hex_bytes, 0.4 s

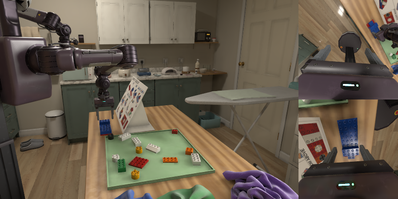R -266 421 1131, 0 100 0, -97 0 -24, 72. L -489 128 1211, 0 100 0, 87 0 -49, 110. Base. Camera 497, 0 27 96, 100 1 0

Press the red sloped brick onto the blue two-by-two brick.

C056137EB8007F091A9F57F880E7FD800800800000800800800
